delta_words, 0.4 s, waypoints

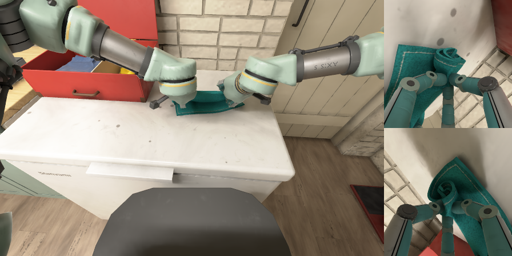R 129 356 488, -9 71 70, -84 33 -43, 7, tips 0 -12 144, 10 8 143, -9 5 143. L -34 350 474, -1 71 71, -89 -32 31, 5, tips 0 10 143, 8 -6 143, -10 -5 145. Base. Head 0 48. Camera 400, 0 75 67, 100 0 0

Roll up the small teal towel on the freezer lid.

R down 4 near 18 tipaway 1 open 6t500520488i476484482m525487481 L left 4 down 4 near 18 tipaway 1 open 11t500481488i476514481m527515478 B500500500
